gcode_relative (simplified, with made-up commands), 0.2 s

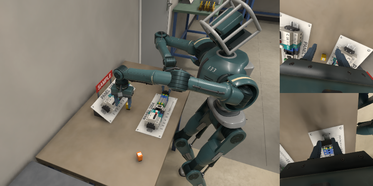R 287 -144 73, 0 0 -100, -87 49 0, 33. L 576 34 130, 0 0 -100, 92 -39 0, 62. Base. Camera 613 958 915, -11 -79 -61, -99 13 1

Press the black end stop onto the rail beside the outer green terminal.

T1 G91 G1 X1.8 Y3.5 Z-6.1 A0.0 B0.0 C0.0 S22.0
